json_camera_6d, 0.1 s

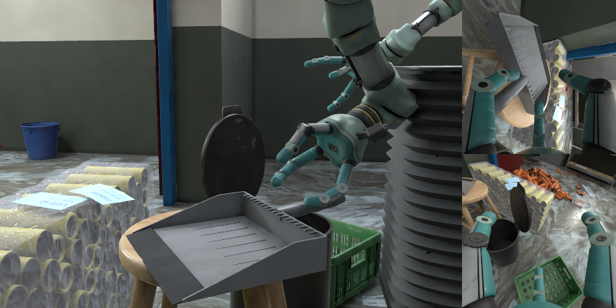R 261 -200 1290, -89 45 -12, -9 8 99, 142, tips 0 -82 147, 71 41 147, -71 41 147. L 95 38 723, -77 54 -34, -29 -76 -58, 73, tips 0 45 147, 39 -22 147, -39 -23 147. Camera 722, 0 -98 -19
{"right": {"position": [0.261, -0.200, 1.290], "rotation": [-0.456, -0.889, 0.030, -0.090, 0.080, 0.993], "gripper": 0.142, "thumb": [0.000, -0.082, 0.147], "index": [0.071, 0.041, 0.147], "middle": [-0.071, 0.041, 0.147]}, "left": {"position": [0.095, 0.038, 0.723], "rotation": [0.570, 0.345, -0.745, -0.289, -0.765, -0.576], "gripper": 0.073, "thumb": [0.000, 0.045, 0.147], "index": [0.039, -0.022, 0.147], "middle": [-0.039, -0.023, 0.147]}}

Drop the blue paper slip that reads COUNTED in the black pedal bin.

{"right": {"position": [0.261, -0.200, 1.290], "rotation": [-0.456, -0.890, 0.029, -0.090, 0.078, 0.993], "gripper": 0.142, "thumb": [0.000, -0.082, 0.147], "index": [0.071, 0.041, 0.147], "middle": [-0.071, 0.041, 0.147]}, "left": {"position": [0.082, 0.008, 0.730], "rotation": [0.484, 0.267, -0.833, -0.335, -0.823, -0.459], "gripper": 0.074, "thumb": [0.000, 0.045, 0.147], "index": [0.039, -0.023, 0.147], "middle": [-0.039, -0.023, 0.147]}}
